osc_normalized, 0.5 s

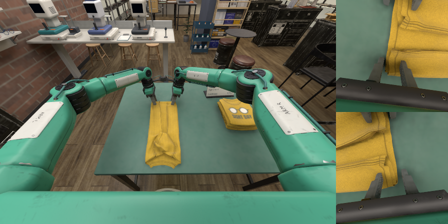R 723 -31 18, -14 24 -96, 99 1 -14, 41. L 720 92 18, -14 -24 -96, -99 1 14, 35. Base. Head 0 49. Camera 134 0 577, 66 0 -75, 0 -100 0

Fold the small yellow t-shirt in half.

[-0.023, -0.001, -0.006, 0.000, 0.000, 0.000, 0.62, -0.026, 0.003, -0.008, 0.000, 0.000, 0.000, 0.62, 0.000, 0.000, 0.000, 0.000, 0.000]
